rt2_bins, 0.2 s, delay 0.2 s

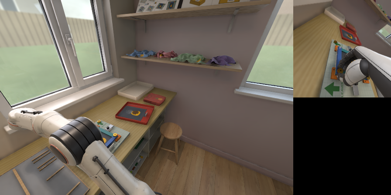R 696 97 866, 0 -1 -100, 1 -100 1, 16, tips 22 47 176, 34 85 178, 9 84 177, -15 61 80, -31 60 72. Base. Camera 9 96 1452, 64 -59 -49, -68 -73 0

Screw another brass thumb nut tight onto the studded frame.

0 128 128 128 128 128 122 253 128 128 128 128 128 128 128 128 128 128 128 128 128 128 128 128 128 128
